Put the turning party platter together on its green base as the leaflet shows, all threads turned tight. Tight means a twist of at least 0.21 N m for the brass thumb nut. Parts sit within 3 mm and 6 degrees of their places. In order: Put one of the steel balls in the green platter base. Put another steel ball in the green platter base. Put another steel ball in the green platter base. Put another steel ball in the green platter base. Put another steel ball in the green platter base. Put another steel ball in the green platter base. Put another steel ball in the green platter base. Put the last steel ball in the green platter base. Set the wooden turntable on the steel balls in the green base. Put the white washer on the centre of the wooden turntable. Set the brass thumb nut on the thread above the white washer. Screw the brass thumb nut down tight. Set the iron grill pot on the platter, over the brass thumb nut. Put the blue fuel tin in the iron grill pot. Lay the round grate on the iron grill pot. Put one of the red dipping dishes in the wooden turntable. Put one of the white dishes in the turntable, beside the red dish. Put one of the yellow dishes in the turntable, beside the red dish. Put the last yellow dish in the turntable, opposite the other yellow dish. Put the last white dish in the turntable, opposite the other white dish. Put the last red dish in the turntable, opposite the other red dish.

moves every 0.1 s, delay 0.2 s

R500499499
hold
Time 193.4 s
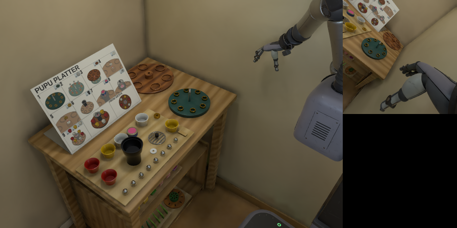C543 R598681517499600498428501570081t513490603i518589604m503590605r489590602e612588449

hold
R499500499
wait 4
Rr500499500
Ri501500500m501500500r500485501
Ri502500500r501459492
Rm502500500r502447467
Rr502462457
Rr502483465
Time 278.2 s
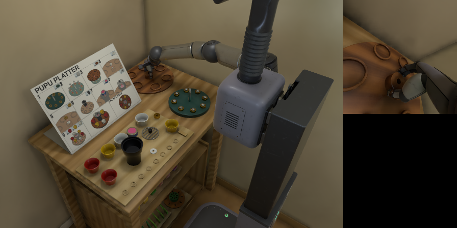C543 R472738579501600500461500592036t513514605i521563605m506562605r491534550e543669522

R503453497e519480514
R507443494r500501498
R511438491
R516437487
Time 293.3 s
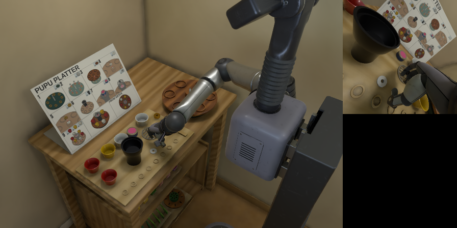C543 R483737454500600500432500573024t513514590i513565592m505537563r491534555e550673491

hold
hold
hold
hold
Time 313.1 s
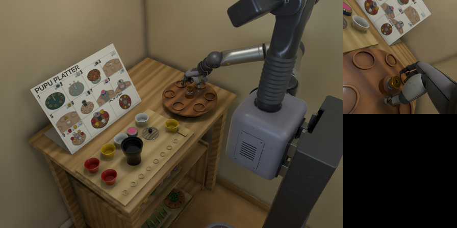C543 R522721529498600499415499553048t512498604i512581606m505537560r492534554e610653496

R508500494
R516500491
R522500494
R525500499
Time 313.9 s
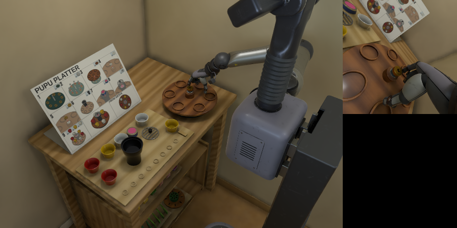C543 R532721528498600500415499553050t512498604i512584605m505537562r492534555e619652492

R505499477
R495499477i502495501
R485499481i503497501
R478500488
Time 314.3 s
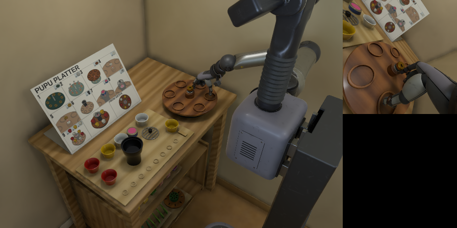C543 R535721522498600500415499553047t512498604i511579605m505537562r492534555e622652489

R476500498i503503500
R478500507i502506500
R484500516i501509499
R492500522i499511499
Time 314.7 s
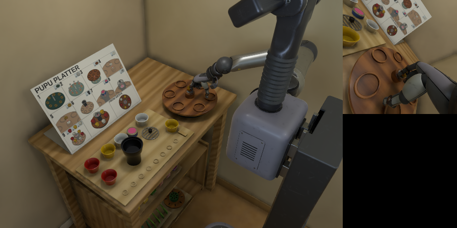C543 R529721520498600499415499553044t512498604i515572606m505537562r492534555e618652492

R503500523i499511498
R512500521i497508498
R519500512
R521499501i497499500
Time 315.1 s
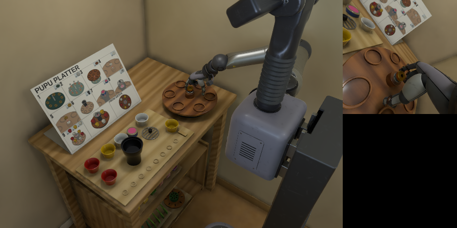C543 R529722527498600499415499552051t512498604i515586604m505537562r492534555e616652493

R519499490i497497501
R513499483i497496501
R505500479i499493502
R496500477i501492502
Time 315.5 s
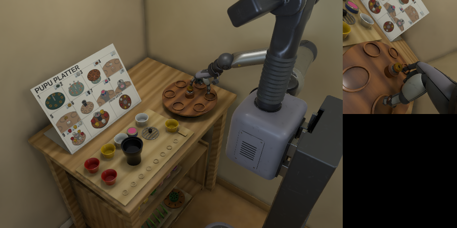C543 R534722526498600500415499553052t512498604i510588603m505537562r492534555e621652490

R487500480i503492502
R478500485
R475499496i503500500
R476499506i503503500
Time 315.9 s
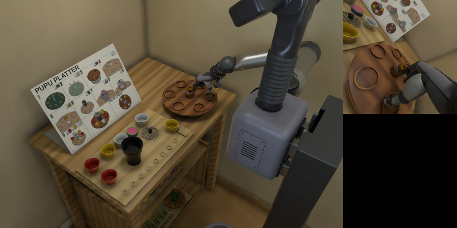C543 R533722520498600500416499553045t512498604i511575606m505537562r492534555e621652490

R483500515i502508499
R491500522i501513499
R501501524i499515498
R511500523i498515497
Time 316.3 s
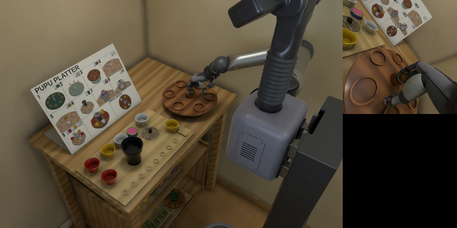C543 R527722522498600499415499552044t512498604i517572607m505537562r492534555e616652493

R519501514i497507498
R522499503i497501499
R519499491i498496501
R514499483i497494501
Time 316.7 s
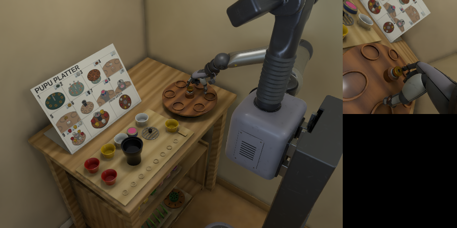C543 R532722528498600499415499553052t512498604i514588604m505537562r492534555e618652492

R506500479i499492502
R497500477i501491502
R487499480i502492502
R479499485i503496501
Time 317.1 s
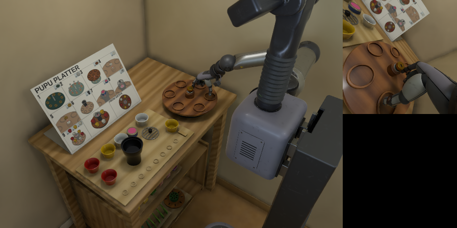C543 R535722523498600500415499553048t512498604i509581605m505537562r492534555e622652489

R476499495i503500501
R477500505i503504500
R482500515i502508500
R490500521i501512499
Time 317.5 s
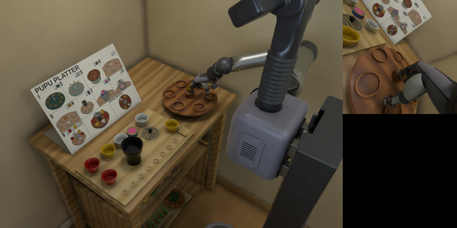C543 R529722520498600499415499553043t512498604i514570607m505537562r492534555e619652492

R500501524i500514498
R508501523i498513497
R510501516
R507499508i497501499
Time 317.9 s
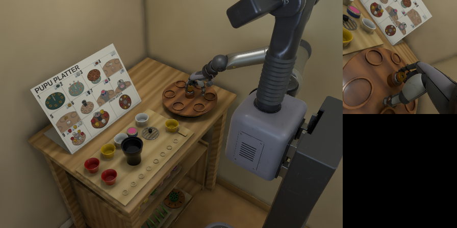C543 R528722527498600499415499552051t512498604i516586605m505537562r492534555e616652493

Ri497497500
Ri498495501
hold
hold
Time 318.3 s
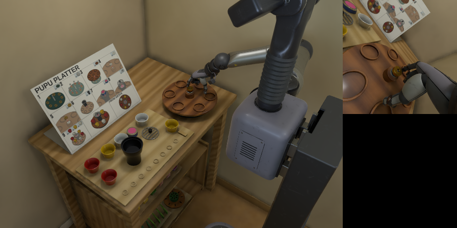C543 R530722528498600499415499553050t512498604i513584604m505537562r492534555e617652493

R508500498i500498501
R515500495i500498500
R518500490i500498500
R515500484
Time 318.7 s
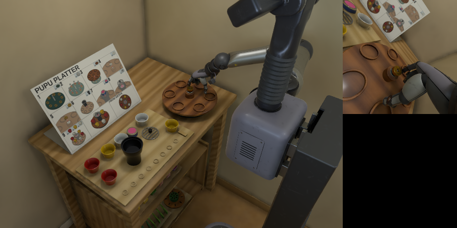C543 R532722528498600500415499553049t512498604i512582605m505537562r492534555e618652492

R508500479i501496501
R499499476
R489499479
R481499484
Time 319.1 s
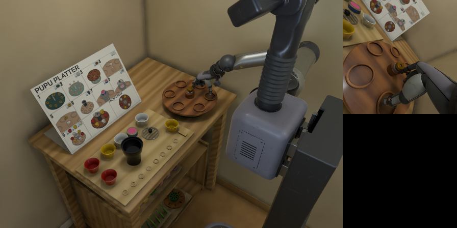C543 R535722523498600500415499553048t512498604i511580605m505537562r492534555e622652489

R477499494i503502500
R476500503
R481500513i502507499
R487500520i500511499
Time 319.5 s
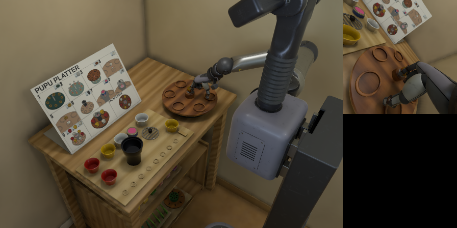C543 R530722520498600499415499553044t512498604i514571606m505537562r492534555e619652491

R498500523i499512498
R508500523i497512498
R517500516i496506498
R521499506i496501500
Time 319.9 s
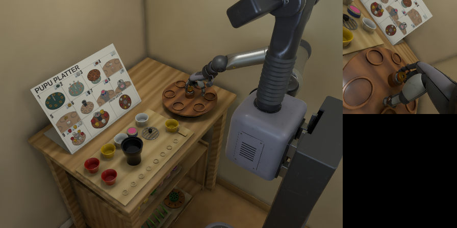C543 R528723526498600499415499552051t512498604i515586604m505537562r492534555e616652493

R520498494i497498500
R516499486i498496501
R509500481i499494501
R501500477i501493502
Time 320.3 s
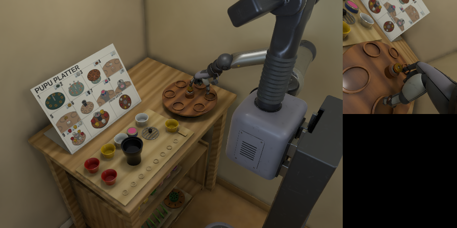C543 R534722526498600500415499553051t512498604i510587603m505537562r492534555e621652490

R491500478i503492502
R482500482i504494502
R476500491i504498501
R475500502i503502500
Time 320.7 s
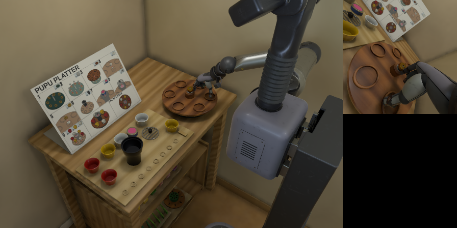C543 R534722520498600500416499554046t512498604i511577606m505537562r492534555e622653490

R480500512i502505499
R486500520i501509499
R497500523i499512498
R507500524i498513498
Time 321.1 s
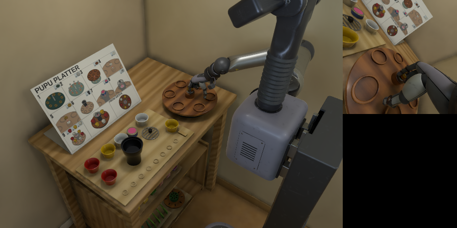C543 R527723522498600499415499552045t512498604i517574607m505537562r492534555e616652493

R516500519i495509498
R521499509
R521498496i497498500
R517498487i498496500
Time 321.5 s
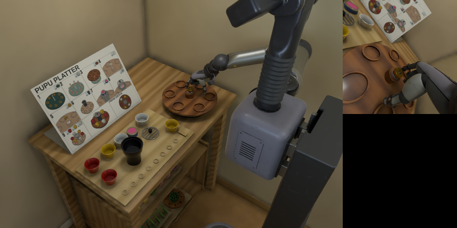C543 R531723528498600499415499552051t512498604i513587604m505537562r492534555e617652492

R509499481i499495501
R501500478i500495501
R492500478i502494502
R483500480i504495502
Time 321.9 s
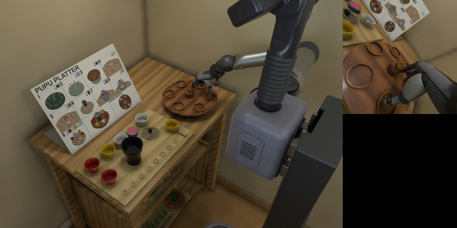C543 R535723524498600500415499553050t512498604i509584604m505537562r492534555e622653489

R476500482i504498501
R472499490i504502500
R472500514i502504500
R474500535i500503500
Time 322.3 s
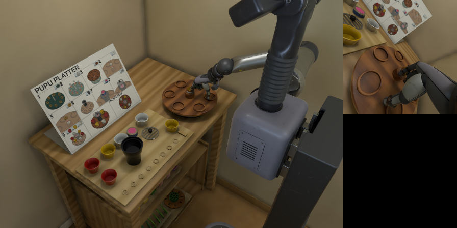C543 R529723518498600500415499553047t512498604i513578606m505537562r492534555e619653491

R480499536e474500513
Re485501506
hold
hold
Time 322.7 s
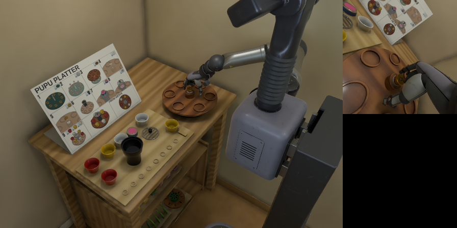C543 R523723528498600499415499553048t512498604i513580606m505537562r492534555e611652496

hold
hold
R499500500
hold
hold
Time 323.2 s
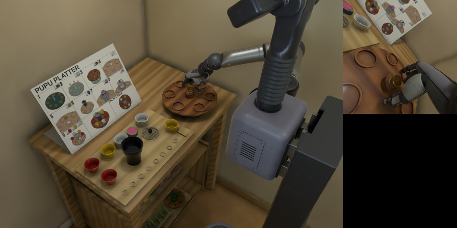C543 R523723529498600499415499553048t512498604i513580606m505537562r492534555e611652496

R498498500t500506500i499498499
R497497501i499497499
Rt501506500i500497499
Rt500506500i500495500
Rt500506500i500493500
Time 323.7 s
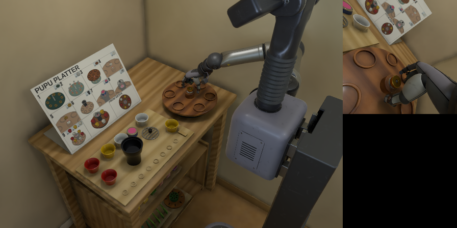C543 R522722529498600499415499553041t512503604i512577605m505537562r492534555e610652496

Rt500505500i500493500
Rt500504500i500494500
Rt500504500i500494500
Rt500504500i500495500
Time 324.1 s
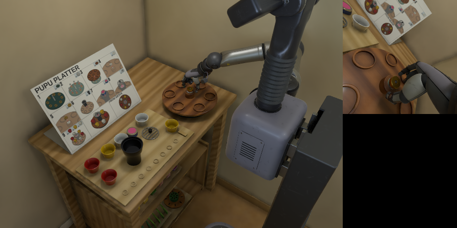C543 R522722529498600499415499553032t513509604i513570605m505537562r492534555e610652496

Rt500504500i500495500
Rt500504500i500495500
Rt500504500i500496500
Rt500504500i500496500
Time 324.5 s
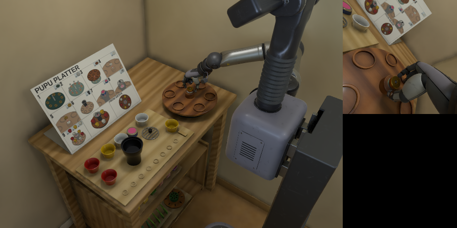C543 R522722529498600499415499553024t513514604i513563605m505537562r492534555e610652496

Rt500504500i500496500
Rt500504500i500496500
Ri500496500
Rt500504500i500496500
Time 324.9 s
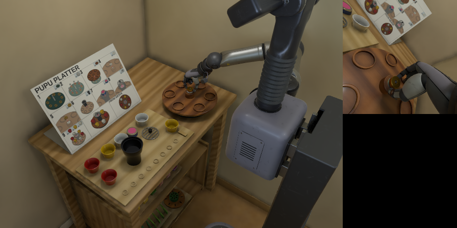C543 R522722529498600499415499553017t513518604i513559605m505537562r492534555e610652496

Rt501505499i501495499
Rt501517496i502484495m500500498r500500498
Rt502526491i504475490m500500497
Rt502527490i504474489r500500497
Rt503528490i505473489m500500497
Rt505529489i505471487r500500498
Rt505531486i504468484m500500497r500500498
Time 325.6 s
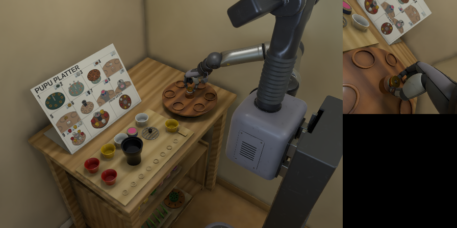C543 R522722529498600500415499553011t511522604i514556605m505537559r492534552e610652496

Rt504526490i504474489
R499499498t502509498i502491498m500500501r500500501
Rt501499500i500501500
Rt501497500i500502500
Rt501497500i500503500
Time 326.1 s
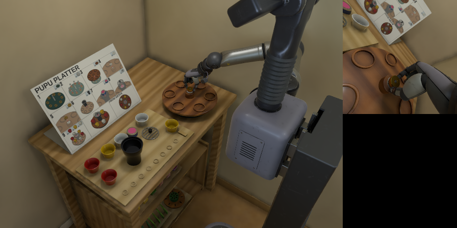C543 R522722529498600500415499553013t510521604i514557605m506537558r492534552e610652496

Rt501496500i500504500
Rt502493500i500508500m500500502r500500501
Rt502493500i500506500m500500503r500500502
Rt501496500i499503500r500500502
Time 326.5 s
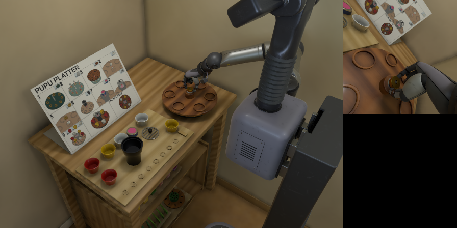C543 R522722529498600499415499553020t511516604i513562605m506537559r492534553e610652496

Ri499501500m500500502r500500502
R500499499500501500500
R500500499500507500500
R500500499500514500500
R500500499500520500500
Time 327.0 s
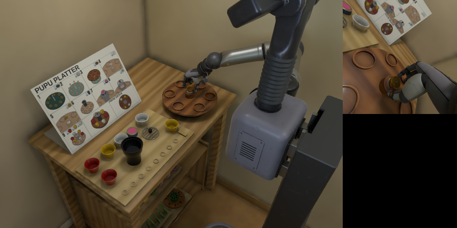C543 R522722529498600499415499553026t512512604i513565605m505537562r492534555e610652496

R499499499501523500500
R499499499501525500500
R499498499501524500500
R499499499501518500500
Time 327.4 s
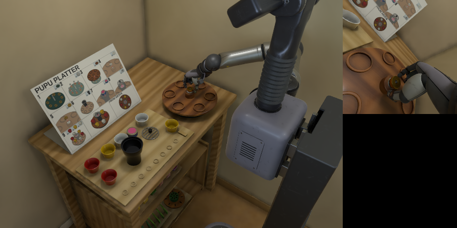C543 R522722529498600500427499569026t512512604i512565605m505537562r492534555e609652497

hold
R500499499
hold
hold
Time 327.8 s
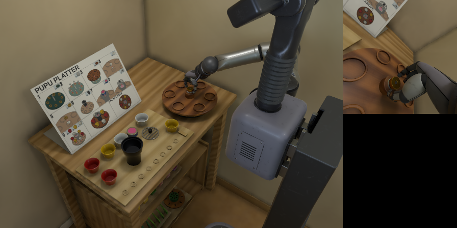C543 R522722529498600501442498581026t512512604i512565605m505537562r492534555e607652498

hold
Rt500505500i500496500
Ri500495500
Rt500505500i500495500
Rt500504500i500495500
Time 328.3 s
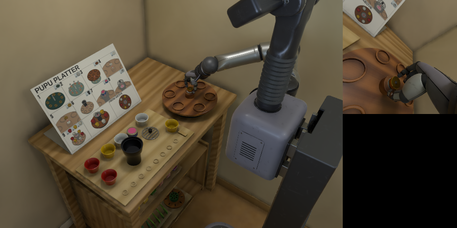C543 R522722529498600501442498581022t512515604i513563605m505537562r492534555e607652498

Rt500503500i500495500
Rt500503500i500495500
Rt500503500i500495500
Rt500499500i500499500
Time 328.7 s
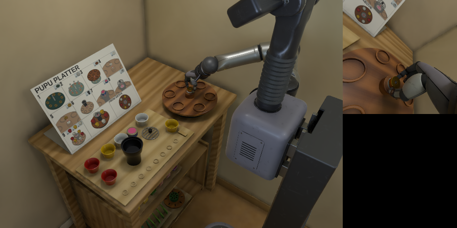C543 R522722529498600501442498581015t512519604i512557606m506537562r492534555e607652498

Rt501513497i502486496m500500499r500500499
Rt503527490i505473488m500500497r500500498
Rt505536484i507465481
Rm500500497r500500498
Rt505536484i507465481m500500497r500500498
Rr500500498
Rm500500497r500500498
hold
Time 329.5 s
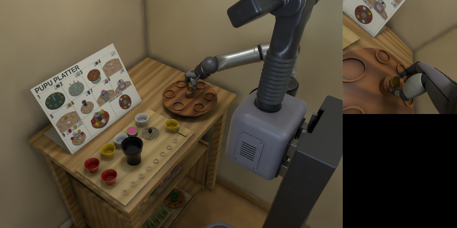C543 R522722529498600501442498581012t512521604i513555605m506537557r492534552e607652498

Rm500500498r500500498
Rm500500498r500500498
hold
hold
R499500498m500501499r500501499
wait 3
R500499498499504500500t506535483r500501499
R500499498500511500500
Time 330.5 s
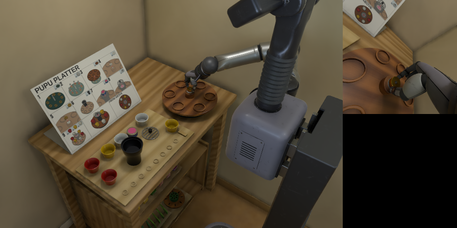C543 R522722529498600501442498581012t512521604i513555605m506538553r492535548e607652498

R500499498500517500500
R499499499500522500500
R500499499500524500500e486504504
R500499499500525500500
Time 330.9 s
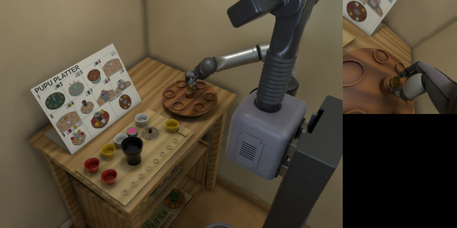C543 R522722529498600501454499589012t510522604i513555605m506538553r492536547e605652498

R500500499500525500500
R500500499500525500500
R500499499500525500500t511535484r500501499
R500499499500525500500
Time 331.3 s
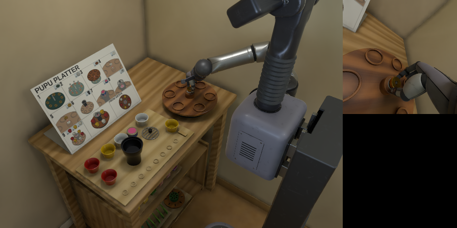C543 R522722529498600501478499598012t508522603i514555605m506538553r492536547e600653500

R500499499500522500500
R500499498500517500500t513535483
R500499498500513499500
R500499498500510499500
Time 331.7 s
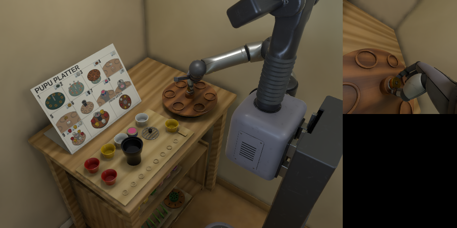C543 R522722529498600501502499600012t507522603i514555605m506538553r492537546e594654501

R500499498500509500500t515535483
R500499498500509500500
R500499499500498500500
Rt516536482i506466481
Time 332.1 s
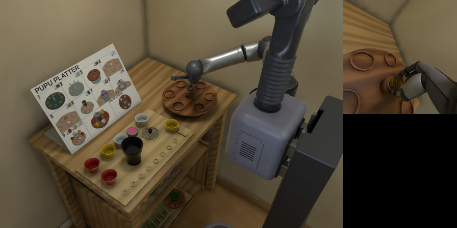C543 R522722529499600501512499599012t507522603i515555605m506538553r492537546e592654502

hold
hold
hold
R500499498500504500500
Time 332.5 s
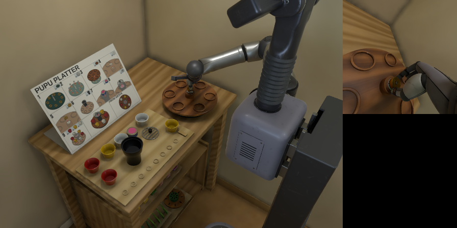C543 R522722529499600501507499600012t508522604i513555605m506538553r492537546e593654501

R500499498500508500500t516537481i507467482
R500499498500511500500
R500499499500511500500
R500499499500509500500
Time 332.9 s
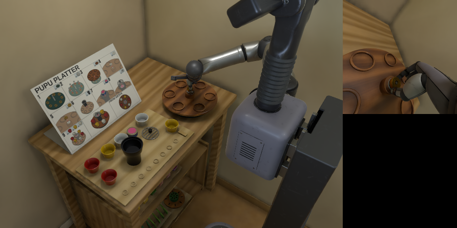C543 R522722529499600501512499599012t509522604i513555605m506538553r492537546e592654502

hold
hold
Rt516536481i508468483
hold
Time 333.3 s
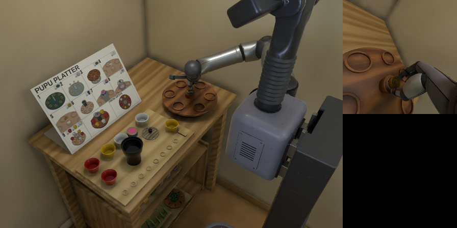C543 R524722528499600501519499598011t513522604i513554605m506538553r492537546e591654502

Rt511535482i507469484
R498500500500500500500
hold
hold
hold
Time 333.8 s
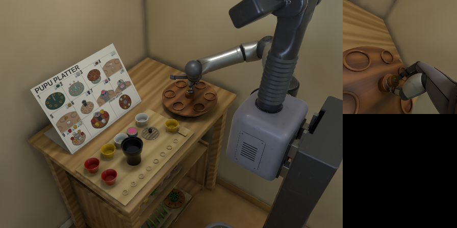C543 R524722528500600501520499598010t514523604i513554605m506538553r492537546e591654502

hold
Rt506524491i504479491
Rt502506499i501495499
Rt500499500i500501500
Rt501498500i500502500
Rt501497500i500503500
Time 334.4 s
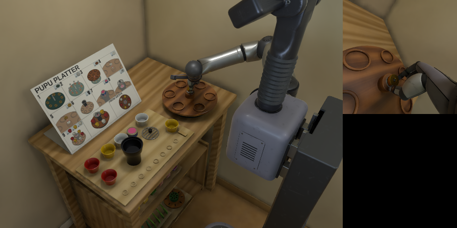C543 R524722528500600501520499598012t514522604i513554605m506538553r492537546e591654502

Rt501495500i500505500m500500501r500500501
Rt500491500i500510500m500499504r500499504
Rt499492500m500500505r500499505
Rt499496500i500505500m500500505
